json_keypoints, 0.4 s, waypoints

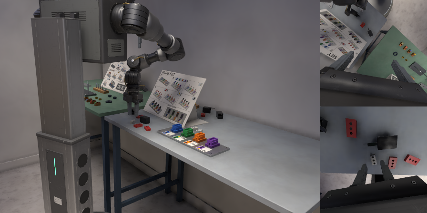R 321 -83 57, 0 0 -100, -15 -99 0, 38. L 524 61 424, 0 0 -100, 0 100 0, 110. Base. Camera -931 -902 503, 86 44 -26, 46 -89 2
{"right": {"points": [320.7, -83.1, 177.1, 325.1, -53.9, 57.2, 316.5, -111.1, 57.0]}, "left": {"points": [524.1, 60.8, 544.2, 524.1, 125.8, 424.2, 524.1, -4.2, 424.2]}, "base": [0.0, 0.0, 0.000]}

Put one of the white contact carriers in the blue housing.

{"right": {"points": [321.3, -83.0, 142.5, 325.7, -53.8, 22.7, 317.0, -111.0, 22.4]}, "left": {"points": [524.3, 60.9, 544.2, 524.2, 125.9, 424.1, 524.2, -4.1, 424.2]}}
